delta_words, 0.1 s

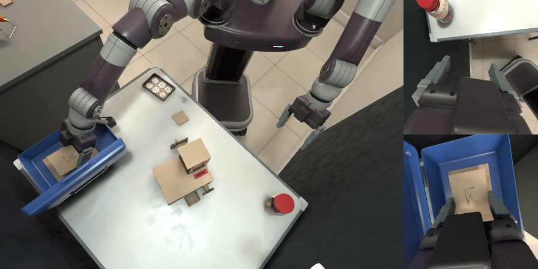R -312 711 191, -39 84 -37, -68 0 73, 79. L 377 619 254, -11 91 -41, -51 30 80, 94. Camera 745, 12 93 36, 99 -13 0

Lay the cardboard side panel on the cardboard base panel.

R down 8 tipaway 0 close 4 L right 0
